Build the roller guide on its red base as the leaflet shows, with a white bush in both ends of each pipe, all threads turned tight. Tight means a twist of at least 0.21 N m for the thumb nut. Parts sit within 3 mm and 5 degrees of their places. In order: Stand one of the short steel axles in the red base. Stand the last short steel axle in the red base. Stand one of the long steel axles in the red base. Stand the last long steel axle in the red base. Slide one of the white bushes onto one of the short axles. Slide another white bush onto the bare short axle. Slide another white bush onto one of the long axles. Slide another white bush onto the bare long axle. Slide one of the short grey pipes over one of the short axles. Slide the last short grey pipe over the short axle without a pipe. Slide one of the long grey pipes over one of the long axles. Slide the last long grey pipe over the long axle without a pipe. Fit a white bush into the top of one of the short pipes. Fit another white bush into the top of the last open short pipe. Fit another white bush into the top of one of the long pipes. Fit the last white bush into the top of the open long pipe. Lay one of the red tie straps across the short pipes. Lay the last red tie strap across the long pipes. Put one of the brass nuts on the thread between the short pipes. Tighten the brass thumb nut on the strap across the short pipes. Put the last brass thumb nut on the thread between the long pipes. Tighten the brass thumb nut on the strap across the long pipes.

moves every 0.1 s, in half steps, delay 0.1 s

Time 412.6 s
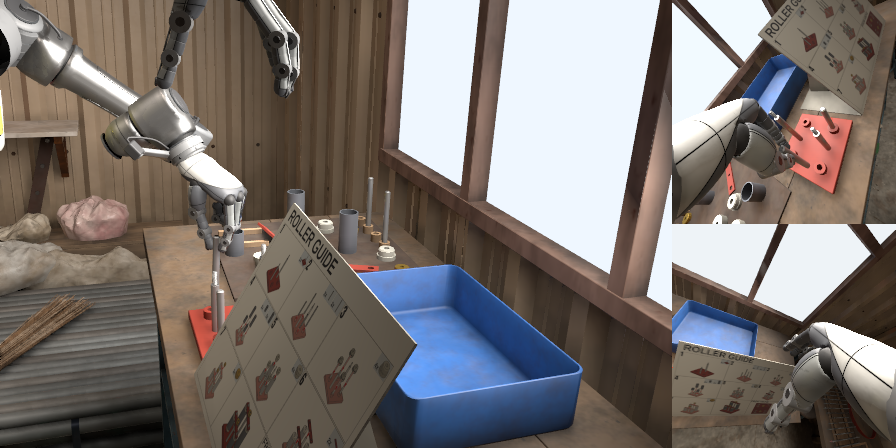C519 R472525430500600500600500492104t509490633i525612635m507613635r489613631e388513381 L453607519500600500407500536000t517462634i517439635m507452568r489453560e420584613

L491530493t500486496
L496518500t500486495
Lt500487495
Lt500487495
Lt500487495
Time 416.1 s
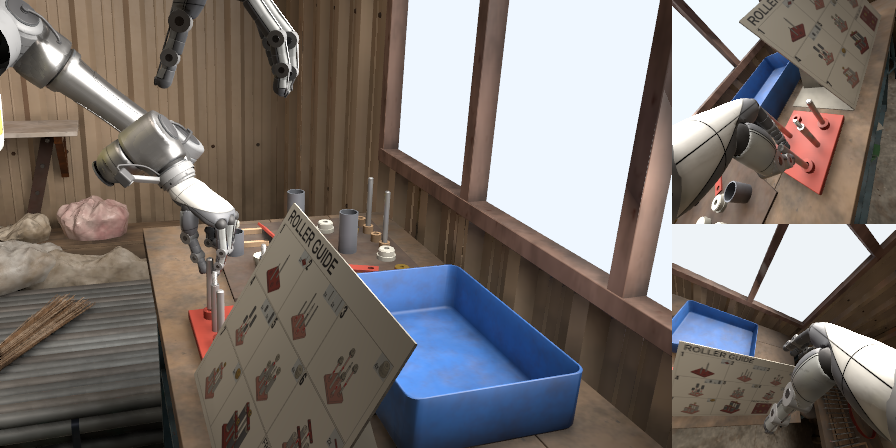C519 R472525430500600500600500492104t509490633i525612635m507613635r489613631e388513381 L452615517503600499407503536000t517461634i517439635m507452568r489453560e415590612

Lt499487496
Lt499487496
Lt499487496
Lt499487495
L498494502t499487495
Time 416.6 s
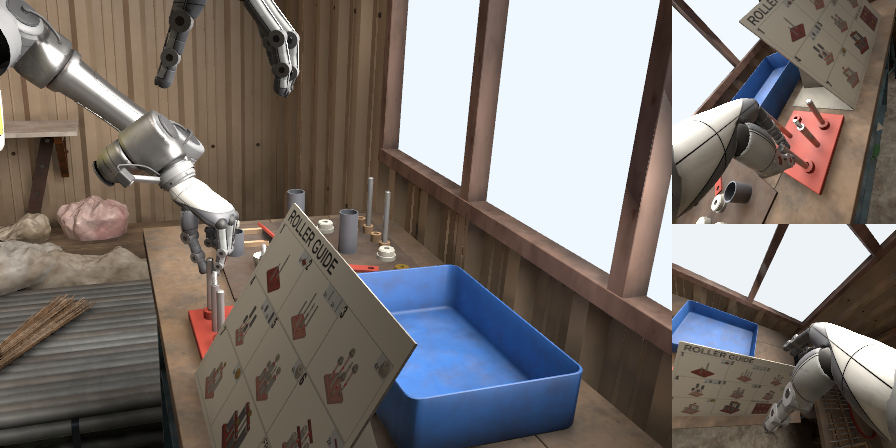C519 R472525430500600500600500492104t509490633i525612635m507613635r489613631e388513381 L451616517503600499407503536000t517461634i517439635m507452568r489453560e415590612

L498488502t499487495
L498484502t499487496
L498484502t499487496
L498488502t499487496
Lt499487496
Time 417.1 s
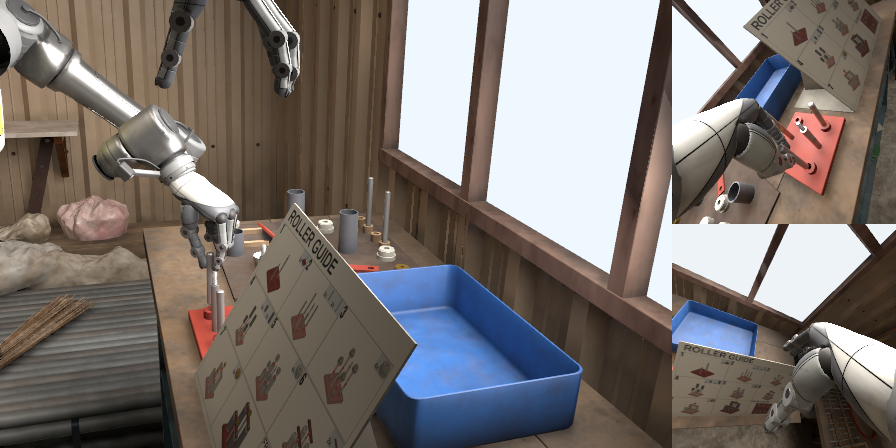C519 R472525430500600500600500492104t509490633i525612635m507613635r489613631e388513381 L452613517503600499407503536000t517461634i517439635m507452568r489453560e416589612

Lt499487496
Lt499487496
Lt499487495
L494500501498500498500t499487495
L490502501496500494500t499487495
L492502503496500494500t499487496
L496504502t499487496
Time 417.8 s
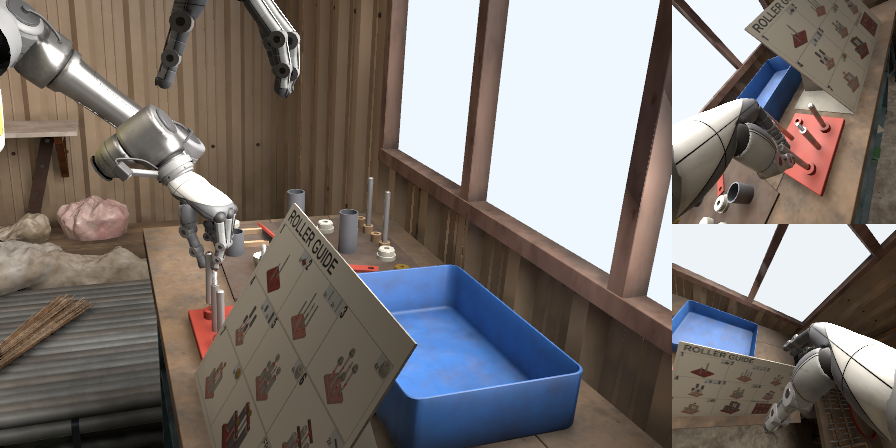C519 R472525430500600500600500492104t509490633i525612635m507613635r489613631e388513381 L451613517505600497407505536000t517461633i517439635m507452568r489453560e415590612

L498506502t499487496
L498508502t499487496
L498508502t499487496
L498506502t499487496
L498506502t499487495
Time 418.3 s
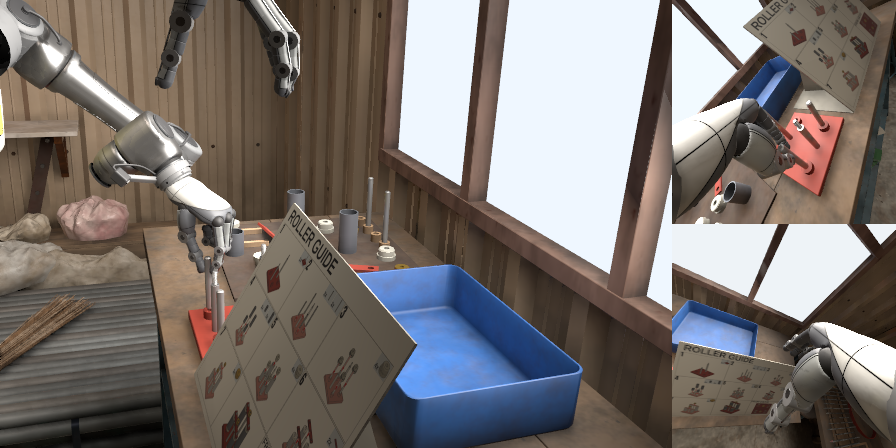C519 R472525430500600500600500492104t509490633i525612635m507613635r489613631e388513381 L451615517506600497407507536000t517461634i517439635m507452568r489453560e414591613

L496508502t499487495
L496508502t499487495
L498508502t499488497i502512496
L498506502t499495499i501505499
L498500502t500499500i500499500
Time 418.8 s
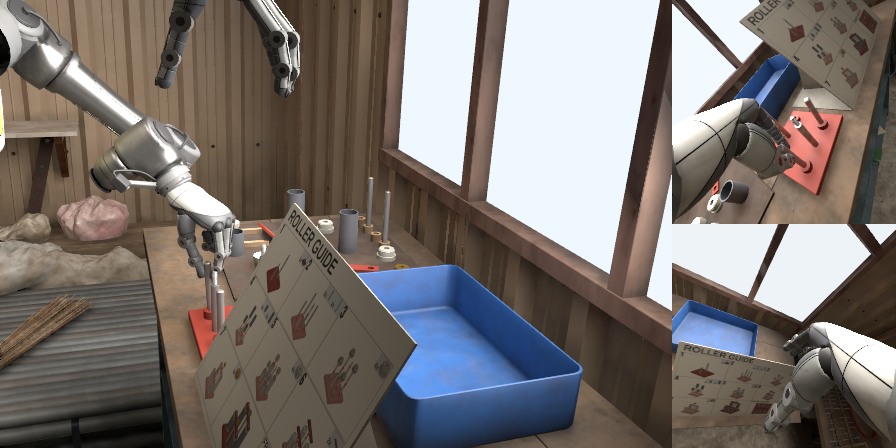C519 R472525430500600500600500492104t509490633i525612635m507613635r489613631e388513381 L451618517506600497407507536000t517462634i517439635m507452568r489453560e413592613

Lt500500499
Lt500501499
Li500500499
Lt500502500i500498500
Lt499506500i499493500m500500502r500501502
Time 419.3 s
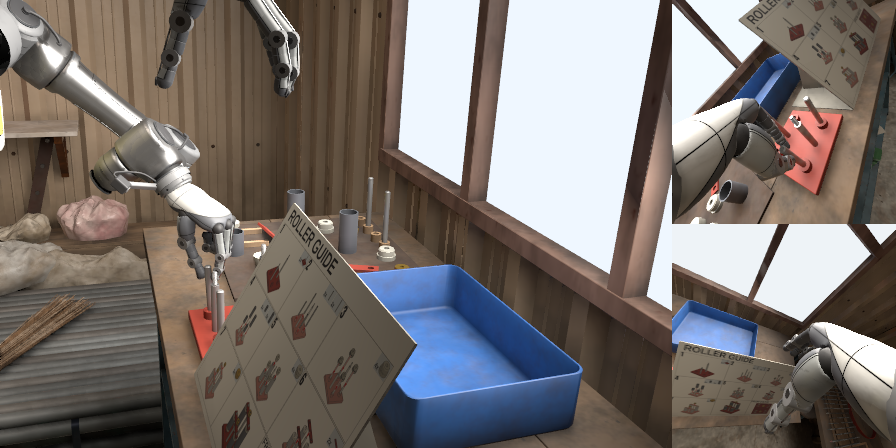C519 R472525430500600500600500492104t509490633i525612635m507613635r489613631e388513381 L451618517506600497407507536003t516464633i517437635m507452568r489453560e413592613

Li499493500r500502505
Lt499504501i499495500m500501507r500501506
Lm500501504r500501506
Lm500503505r500501505
L498488500m500502504r500502504
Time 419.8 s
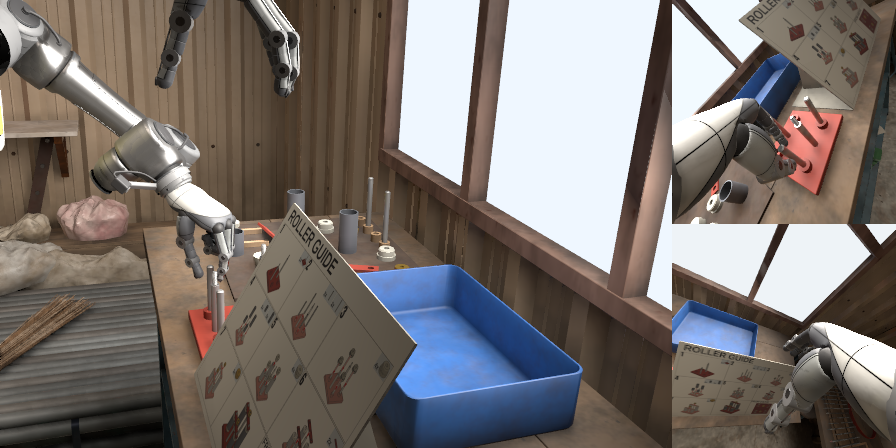C519 R472525430500600500600500492104t509490633i525612635m507613635r489613631e388513381 L451618517506600497407507536012t515470634i516429635m507453573r489455567e413592613

L498472502m500501504r500501503
L498454504e522478498
L502438506m500499502e530468499
L518436523
L536442543m500499502
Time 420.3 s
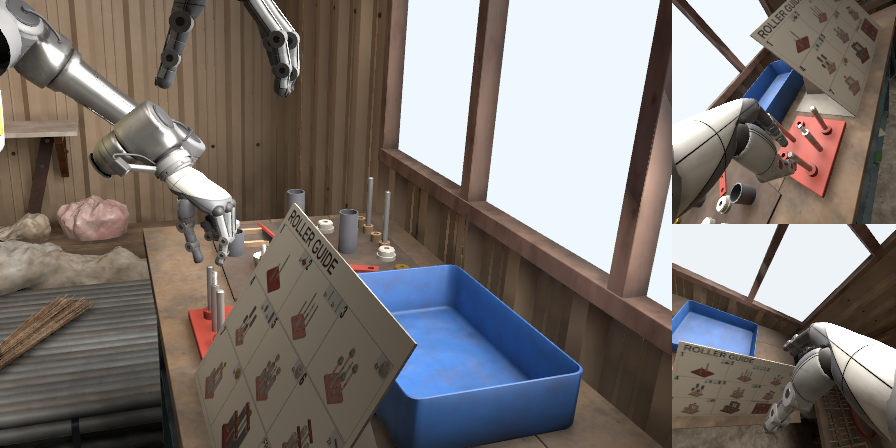C519 R472525430500600500600500492104t509490633i525612635m507613635r489613631e388513381 L451609517506600496407507536011t515469634i516429635m507455578r489456571e417588613

L551456562500502502500
L560468573
L565478579m499499501
L567484579502500500500
L569488579
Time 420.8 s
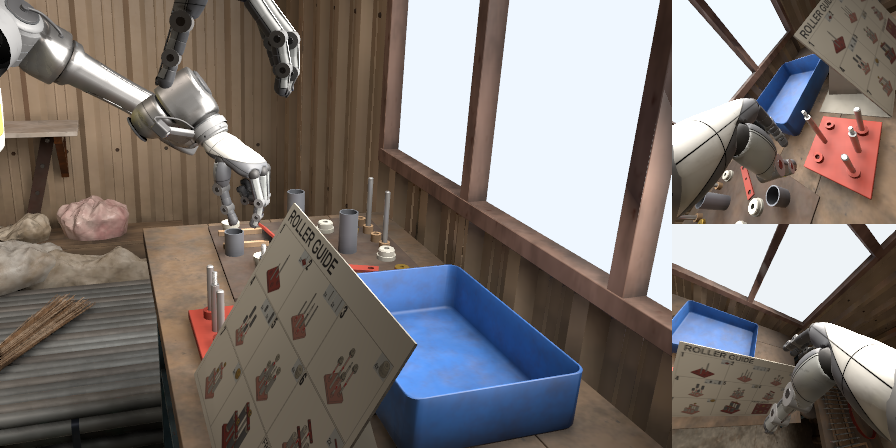C519 R472525430500600500600500492104t509490633i525612635m507613635r489613631e388513381 L465598533505600496407506537012t515469634i516429635m507454580r489456571e418578626

L569490579500500502500e490460553
L567490581500500502500
L567490581
L569490580500500500500
L569490580
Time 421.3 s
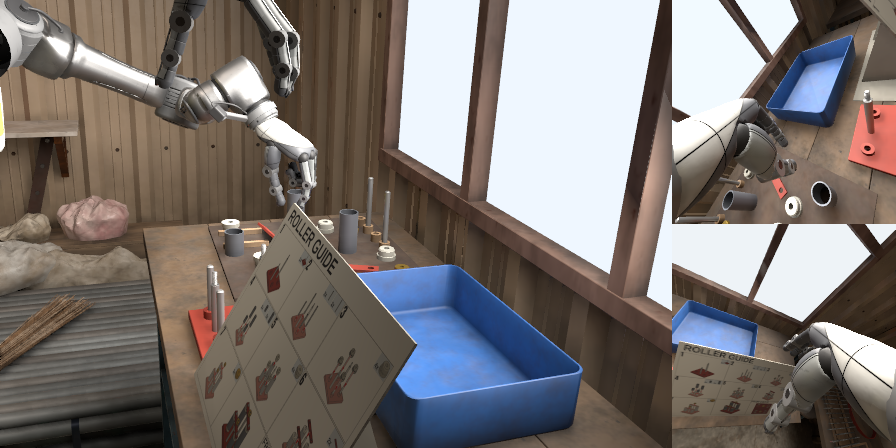C519 R472525430500600500600500492104t509490633i525612635m507613635r489613631e388513381 L485596555503600498407504537012t515469634i516429635m506453580r489456571e415568640

L569490580502502500500
L567492579
L567490579500500500500
L567490579
L567490579502500500500
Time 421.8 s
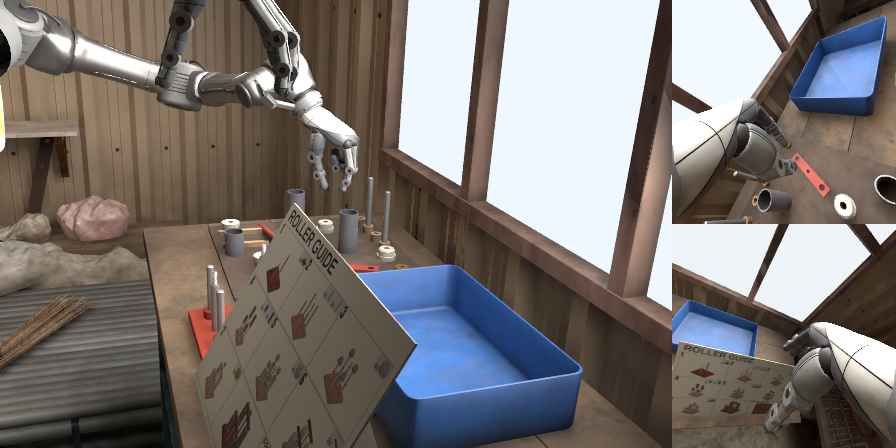C519 R472525430500600500600500492104t509490633i525612635m507613635r489613631e388513381 L504594576502600498408502538012t515469634i516429635m506453580r489456571e414560646

L567492579
L569494579502500500500
L567502579
L562514573502500500500
L554526564
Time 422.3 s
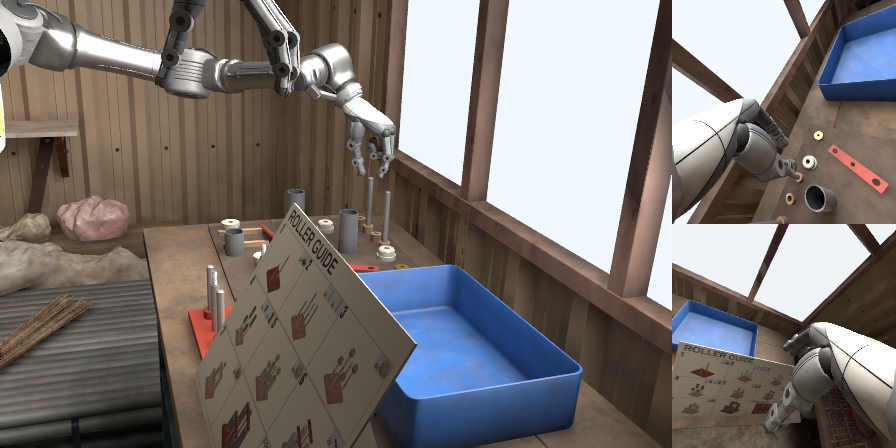C519 R472525430500600500600500492104t509490633i525612635m507613635r489613631e388513381 L523593597500600499408500539012t515469634i516429635m506453580r489456571e419553643

L536532545502500500500
L518532523
L505524508
hold
hold
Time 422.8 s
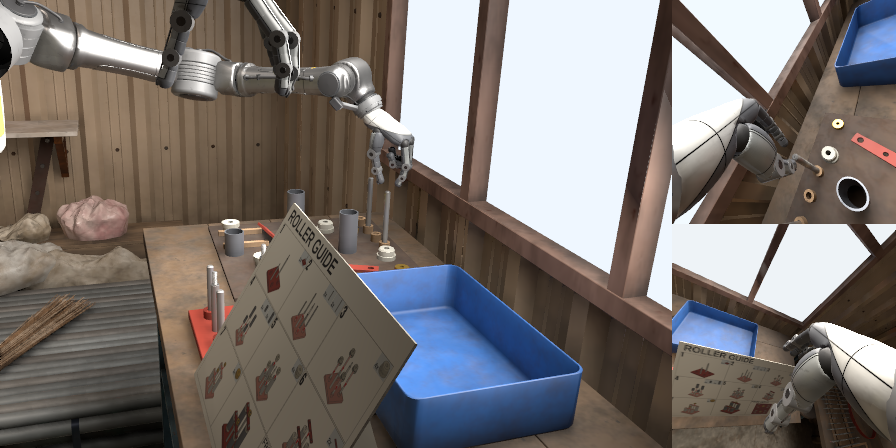C519 R472525430500600500600500492104t509490633i525612635m507613635r489613631e388513381 L532601608499600500408500539012t515469634i516429635m506453580r489456571e423553637

hold
hold
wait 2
L496498498
hold
hold
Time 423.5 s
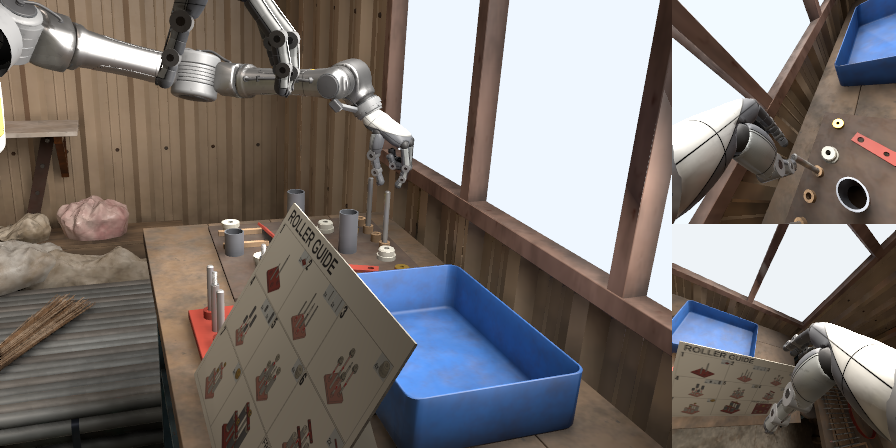C519 R472525430500600500600500492104t509490633i525612635m507613635r489613631e388513381 L532601607500600500408500539012t515469634i516429635m506453580r489456571e423554638

L498514502
L498530502t501498500i500501500
L498538500t501494500i500504500
L498536500e505508488
L496524500t501495500i500505500e505506490
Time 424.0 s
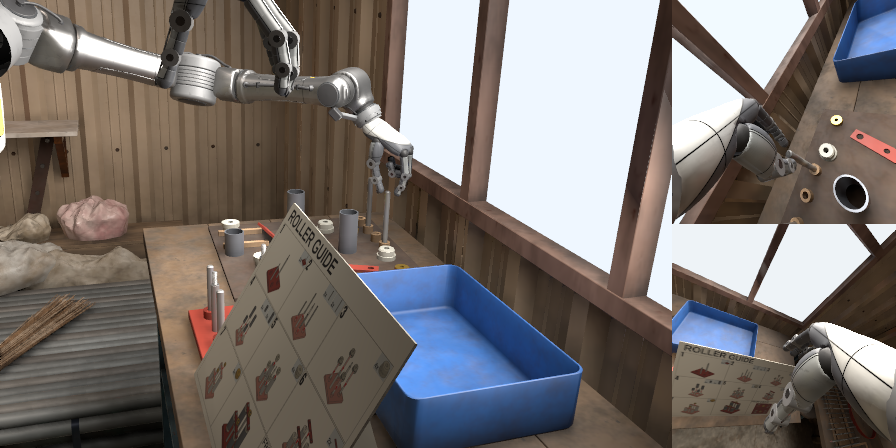C519 R472525430500600500600500492104t509490633i525612635m507613635r489613631e388513381 L532606608500600500408500539010t516467634i517430635m506453580r489456571e423556636

L496508502t501495500i501505500
Li501505500
Lt501496500i501505500
Lt500497499i500503499
Lt501492497i501507497m500500498r500500498
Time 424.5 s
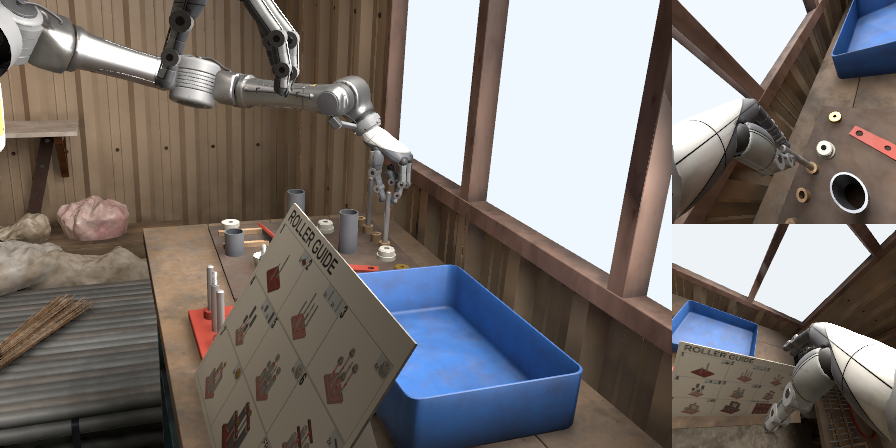C519 R472525430500600500600500492104t509490633i525612635m507613635r489613631e388513381 L532610608500600500408500539001t516462635i517436636m506453580r489456571e423557636

L498498500t501486495i501512495m501500496r500500497
L498486500t501486495i502513495r500500497
L496470500t501486495m500500497r500500497
L496452500t501487496m500500497r500500497
L494442495t501487496m500500497r500500497
